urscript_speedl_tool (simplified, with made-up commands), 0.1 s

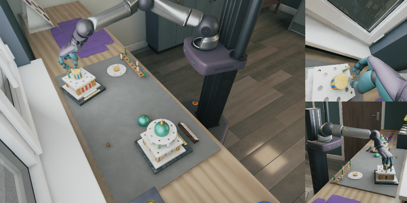R -429 654 875, -4 100 5, -99 -4 -10, 24, tips 15 27 124, 24 67 125, 7 66 125, -10 41 61, -21 39 56. Base. Camera 798, 0 73 69, 100 1 0

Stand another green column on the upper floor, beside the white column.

speedl(in_tool([-0.129, -0.122, -0.066, -0.05, 0.08, 0.15]), a=5)
rq_move(191)
set_thumb([0.000, 0.000, 0.000])
set_index([0.000, 0.000, 0.000])
set_middle([0.000, 0.000, 0.000])
set_ring([0.000, 0.000, 0.000])
set_little([-0.005, 0.002, 0.016])
set_base([0.000, 0.000, 0.00])
